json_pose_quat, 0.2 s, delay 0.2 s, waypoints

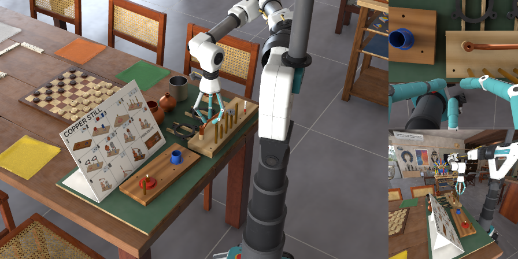R 290 -246 190, 0 0 -100, -74 -67 0, 24, tips 0 -18 199, 16 9 199, -16 9 200. Base. Camera -121 1396 1496, 22 -75 -63, -96 -28 0
{"arm": {"position": [0.290, -0.246, 0.190], "rotation": [0.001, -0.915, 0.403, 0.002], "gripper": 0.024, "thumb": [0.000, -0.018, 0.199], "index": [0.016, 0.009, 0.199], "middle": [-0.016, 0.009, 0.200]}, "base": [0.000, 0.000, 0.000]}

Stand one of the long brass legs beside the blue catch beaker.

{"arm": {"position": [0.269, -0.284, 0.170], "rotation": [-0.001, -0.916, 0.402, 0.003], "gripper": 0.023}}
